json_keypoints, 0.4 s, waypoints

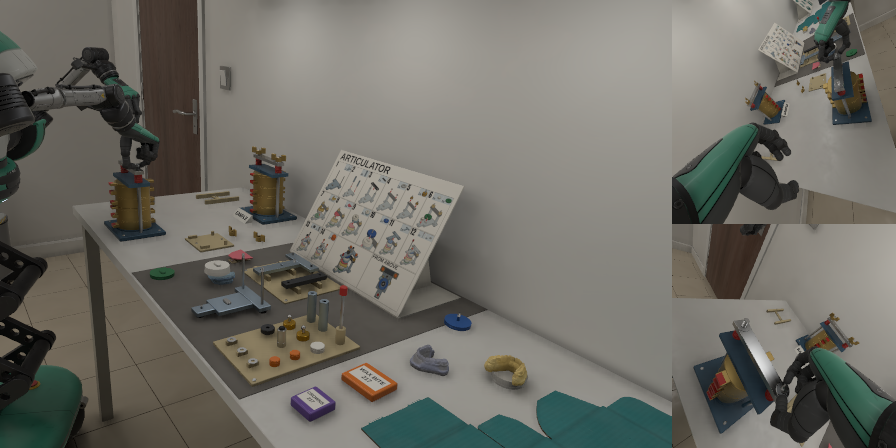R 454 -2 187, 0 0 -100, 59 80 0, 9, tips 18 30 106, 18 62 108, 6 45 65, -10 43 57, -22 41 52. L 369 350 263, 0 -1 -100, -86 51 0, 36, tips 15 -21 124, 24 -72 125, 7 -73 125, -10 -40 66, -21 -39 59. Base. Camera 650 -1449 513, 22 93 -31, 98 -21 6
{"right": {"points": [453.6, -1.7, 306.8, 445.0, -13.2, 186.8, 462.1, 10.0, 186.8], "thumb": [17.7, 29.8, 105.9], "index": [17.8, 62.2, 107.6], "middle": [6.4, 44.9, 64.7], "ring": [-10.5, 42.6, 57.1], "little": [-21.8, 40.7, 52.3]}, "left": {"points": [369.3, 351.2, 383.1, 344.9, 364.3, 263.0, 393.1, 335.4, 263.2], "thumb": [14.7, -21.0, 124.2], "index": [23.9, -71.7, 125.1], "middle": [6.8, -72.7, 125.2], "ring": [-10.2, -40.0, 65.7], "little": [-21.3, -38.7, 59.1]}, "base": [0.0, 0.0, 0.000]}

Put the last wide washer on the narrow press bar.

{"right": {"points": [454.0, -1.0, 300.1, 446.4, -11.2, 180.1, 461.5, 9.2, 180.1], "thumb": [16.7, 30.8, 105.9], "index": [18.0, 58.8, 106.3], "middle": [6.4, 45.0, 64.7], "ring": [-10.6, 42.9, 56.9], "little": [-21.4, 40.7, 52.3]}, "left": {"points": [369.2, 351.1, 383.3, 344.7, 364.3, 263.3, 393.1, 335.3, 263.4], "thumb": [14.8, -20.7, 124.3], "index": [23.9, -71.8, 125.0], "middle": [6.8, -72.8, 125.2], "ring": [-10.2, -39.9, 65.2], "little": [-21.3, -38.5, 58.9]}, "base": [0.0, -0.1, 0.000]}
